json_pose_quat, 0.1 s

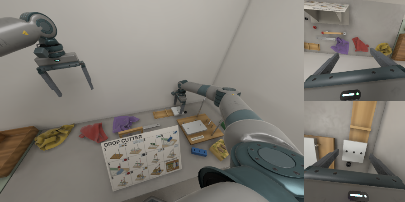R 643 -591 885, 0 0 -100, 97 -25 0, 126. L 682 99 1285, 0 0 -100, 0 100 0, 128. Base. Camera 133 -42 1570, 68 -35 -65, -46 -89 0
{"right": {"position": [0.643, -0.591, 0.885], "rotation": [0.002, -0.790, -0.613, 0.000], "gripper": 0.126}, "left": {"position": [0.682, 0.099, 1.285], "rotation": [0.001, 0.000, -1.000, -0.001], "gripper": 0.128}, "base": [0.000, 0.000, 0.000]}

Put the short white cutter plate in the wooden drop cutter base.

{"right": {"position": [0.643, -0.591, 0.852], "rotation": [0.001, -0.790, -0.613, 0.000]}}
